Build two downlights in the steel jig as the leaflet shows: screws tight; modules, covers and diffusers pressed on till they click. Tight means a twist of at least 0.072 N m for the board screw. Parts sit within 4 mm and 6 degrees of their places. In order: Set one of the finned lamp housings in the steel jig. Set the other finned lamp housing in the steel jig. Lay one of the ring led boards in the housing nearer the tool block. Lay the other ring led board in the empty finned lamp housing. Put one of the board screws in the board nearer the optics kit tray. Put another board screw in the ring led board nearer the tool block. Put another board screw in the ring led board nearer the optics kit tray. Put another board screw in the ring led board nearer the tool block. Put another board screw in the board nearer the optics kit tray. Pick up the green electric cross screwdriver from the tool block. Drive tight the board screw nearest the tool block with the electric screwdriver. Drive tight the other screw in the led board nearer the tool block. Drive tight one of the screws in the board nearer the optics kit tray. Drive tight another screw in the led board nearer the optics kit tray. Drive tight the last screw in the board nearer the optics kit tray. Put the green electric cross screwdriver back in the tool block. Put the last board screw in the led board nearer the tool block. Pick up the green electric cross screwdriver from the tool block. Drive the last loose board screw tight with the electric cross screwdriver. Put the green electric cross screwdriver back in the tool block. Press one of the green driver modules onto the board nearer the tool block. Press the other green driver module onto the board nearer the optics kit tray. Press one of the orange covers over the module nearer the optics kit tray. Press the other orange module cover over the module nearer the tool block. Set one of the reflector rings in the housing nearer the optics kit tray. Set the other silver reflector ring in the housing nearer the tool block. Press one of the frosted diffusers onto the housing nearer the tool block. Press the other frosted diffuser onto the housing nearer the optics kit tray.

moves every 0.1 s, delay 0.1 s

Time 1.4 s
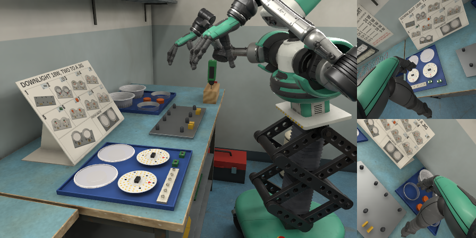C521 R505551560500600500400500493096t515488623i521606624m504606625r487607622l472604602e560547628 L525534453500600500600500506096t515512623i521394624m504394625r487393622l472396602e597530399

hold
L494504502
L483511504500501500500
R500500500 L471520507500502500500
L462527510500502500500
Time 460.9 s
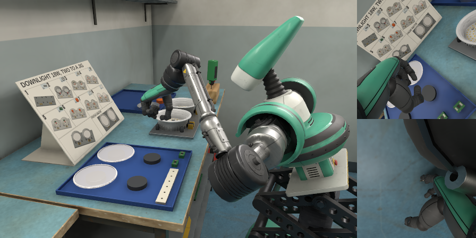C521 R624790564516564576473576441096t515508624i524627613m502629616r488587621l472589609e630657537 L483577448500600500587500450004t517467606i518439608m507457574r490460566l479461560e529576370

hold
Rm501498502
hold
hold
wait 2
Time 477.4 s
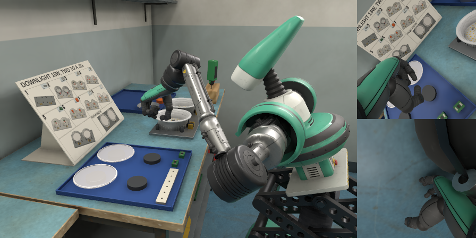C521 R624791564507565576477575438096t515507624i523620618m504621623r488587621l472589609e625657537 L483577448500600500587500450004t517467606i518439608m507457574r490460566l479461560e529576370

R500498500m499502499
hold
R500498500m500501500
R500498499m500499501
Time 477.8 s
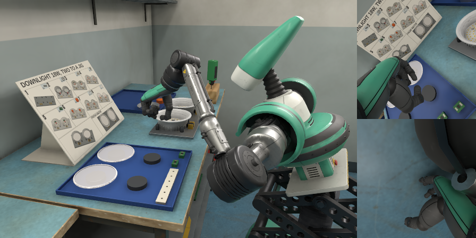C521 R624790564507565576477575438096t515507624i523620618m503623622r488587621l472589609e628657539 L483577448500600500587500450004t517467606i518439608m507457574r490460566l479461560e529576370

R501498500
R500498500
hold
R500499500
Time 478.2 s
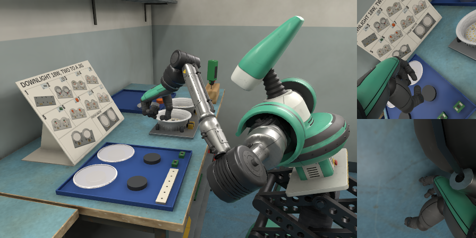C521 R624790564507565576477575438096t515507624i523620618m504622623r488587621l472589609e631656541 L483577448500600500587500450004t517467606i518439608m507457574r490460566l479461560e529576370

hold
hold
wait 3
R500499500
hold
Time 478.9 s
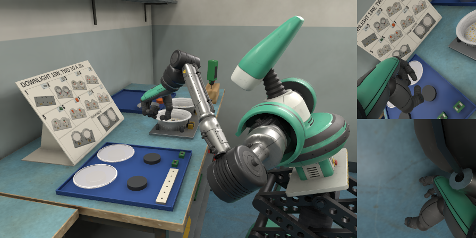C521 R624790564507565576477575438096t515507624i523620618m504622623r488587621l472589609e632656541 L483577448500600500587500450004t517467606i518439608m507457574r490460566l479461560e529576370

hold
R500500499
hold
hold
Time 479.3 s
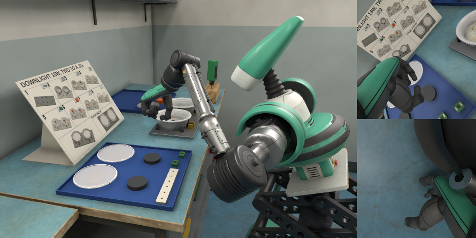C521 R624789563507565576477575438096t515507624i523620618m504622623r488587621l472589609e632656541 L483577448500600500587500450004t517467606i518439608m507457574r490460566l479461560e529576370

R500499500
R500498500
R500497501
R500496501
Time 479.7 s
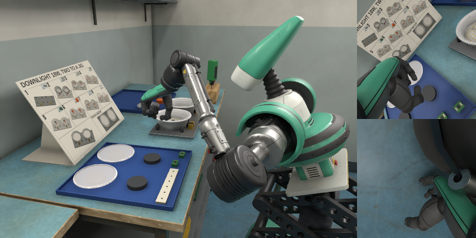C521 R624789563507565576477575438096t515507624i523620618m504622623r488587621l472589609e633656542 L483577448500600500587500450004t517467606i518439608m507457574r490460566l479461560e529576370

R500496501
R500496500
R500495500
R500495500
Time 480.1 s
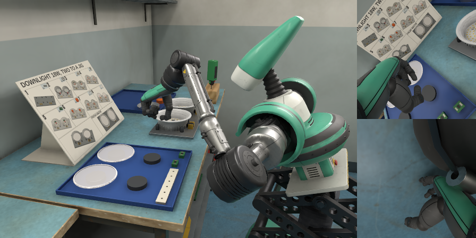C521 R624787563507565576477575438096t515507624i523620618m504622623r488587621l472589609e636655544 L483577448500600500587500450004t517467606i518439608m507457574r490460566l479461560e529576370

R500495501
R500496500
R500497500
R500498500
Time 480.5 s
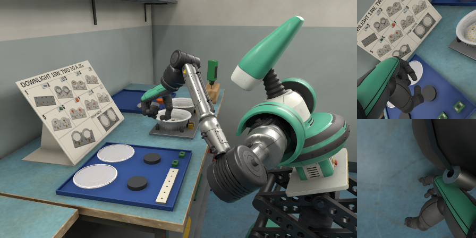C521 R624785564507565576477575438096t515507624i523620618m504622623r488587621l472589609e639653547 L483577448500600500587500450004t517467606i518439608m507457574r490460566l479461560e529576370

hold
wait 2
Ri502508494m500502499
hold
hold
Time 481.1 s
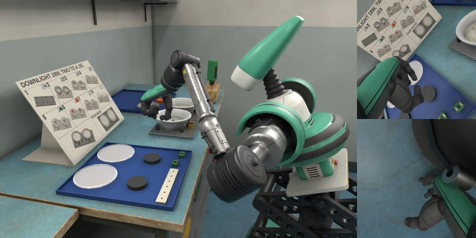C521 R624785563507565576477575438096t515507624i523621617m504622623r488587621l472589609e640653547 L483577448500600500587500450004t517467606i518439608m507457574r490460566l479461560e529576370

Ri501507495
Ri500507495
Ri500507494
Ri500506495
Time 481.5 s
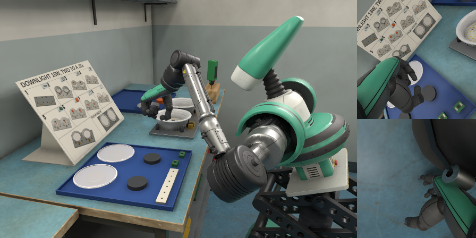C521 R624785563507565576477575438096t515508624i524628613m504623622r488587621l472589609e640653547 L483577448500600500587500450004t517467606i518439608m507457574r490460566l479461560e529576370

hold
Ri501505496
hold
hold
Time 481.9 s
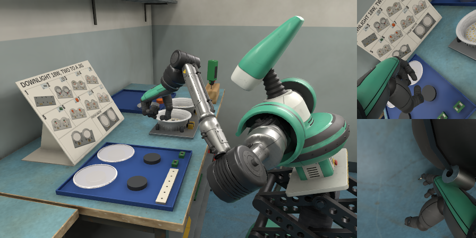C521 R624785563507565576477575438096t515508624i524632609m504623622r488587621l472589609e640653547 L483577448500600500587500450004t517467606i518439608m507457574r490460566l479461560e529576370

R501502500i500500499
R501504499
R501505499
R501505500
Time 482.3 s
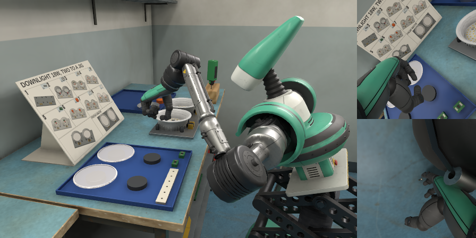C521 R625786563507565576477575438096t515508624i525633607m504623622r488587621l472589609e639653546 L483577448500600500587500450004t517467606i518439608m507457574r490460566l479461560e529576370

R500505500
R500505499
hold
hold
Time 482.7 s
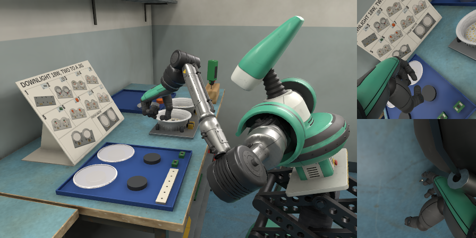C521 R625788563506565576477575438096t515508624i525633607m504623622r488587621l472589609e635655543 L483577448500600500587500450004t517467606i518439608m507457574r490460566l479461560e529576370

hold
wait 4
R502500500500505500500
R503501500500510500500
R503501499499513501500
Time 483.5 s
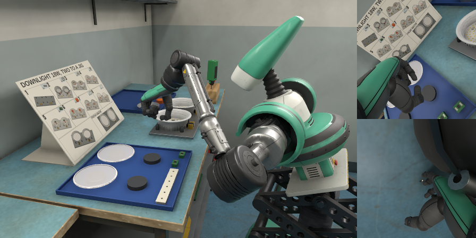C521 R625789563509565576476575439096t515508624i525633607m504623622r488587621l472589609e634655542 L483577448500600500587500450004t517467606i518439608m507457574r490460566l479461560e529576370

R502501499499513501500
R503501500500511501500
R501502500500508500500
R501501500500504500500
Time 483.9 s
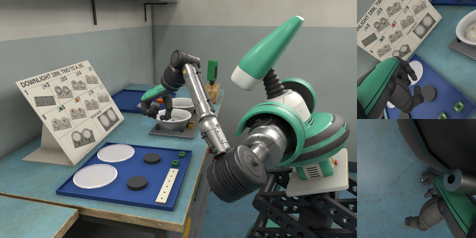C521 R626789563520566573466574442096t515508624i525633607m504623622r488587621l472589609e633656541 L483577448500600500587500450004t517467606i518439608m507457574r490460566l479461560e529576370

hold
R501500500
hold
hold
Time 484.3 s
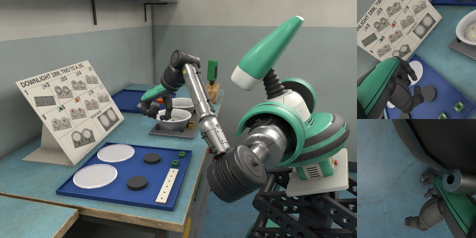C521 R627790563524566572463574444096t515508624i525633607m504623622r488587621l472589609e632656541 L483577448500600500587500450004t517467606i518439608m507457574r490460566l479461560e529576370

hold
hold
R500501500
hold
R500501500
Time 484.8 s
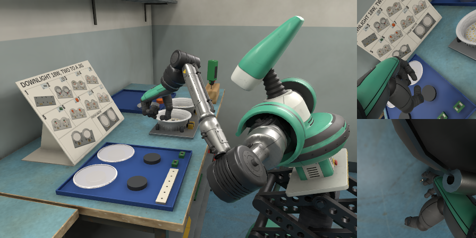C521 R627790563524566572463574444096t515508624i525633607m504623622r488587621l472589609e631656540 L483577448500600500587500450004t517467606i518439608m507457574r490460566l479461560e529576370

R500501500
hold
R500501500
hold
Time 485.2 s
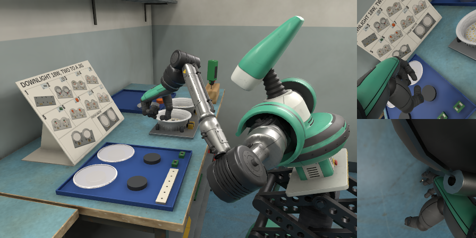C521 R627790563524566572463574444096t515508624i525633607m504623622r488587621l472589609e629657539 L483577448500600500587500450004t517467606i518439608m507457574r490460566l479461560e529576370

hold
Ri500498503m501500500
Ri499495505
Ri499494506m501501500
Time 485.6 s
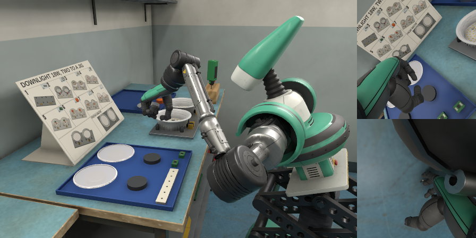C521 R627791563523566572463574444096t515508624i525633607m504623622r488587621l472589609e628657539 L483577448500600500587500450004t517467606i518439608m507457574r490460566l479461560e529576370

Ri499498502
Ri500504497m501502499
Ri501506495
Rm500503498
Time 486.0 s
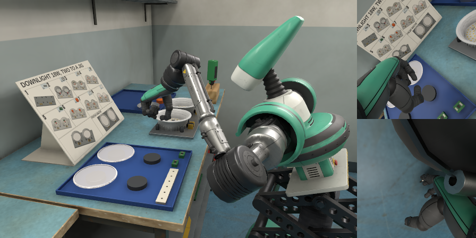C521 R627791563523566572462574444096t515508624i524630611m504623622r488587621l472589609e628657539 L483577448500600500587500450004t517467606i518439608m507457574r490460566l479461560e529576370

hold
Ri500503498m499503498
hold
Ri500502498m499502500
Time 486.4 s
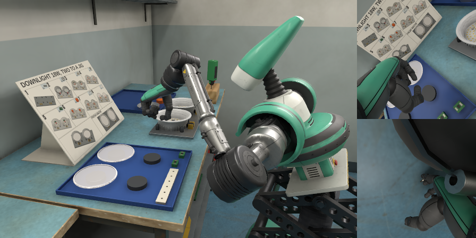C521 R627791563523566572462574444096t515508624i525631610m504624621r488587621l472589609e628657539 L483577448500600500587500450004t517467606i518439608m507457574r490460566l479461560e529576370

R500501499i500502498m500501501
Ri501503497m500500502
Ri502505495m501500501e489501496
Ri502508493m502502500
